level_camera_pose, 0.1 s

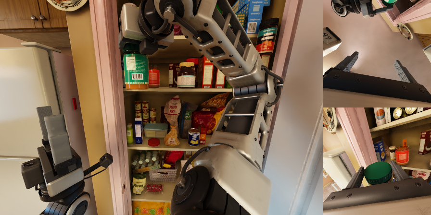R -78 -112 356, -49 7 87, 87 0 49, 73. L -206 57 190, 0 -100 0, -79 0 61, 103. Camera 1311, 0 21 98, 100 0 0
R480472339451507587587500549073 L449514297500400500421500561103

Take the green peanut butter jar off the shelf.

R472472328437507578578500563063
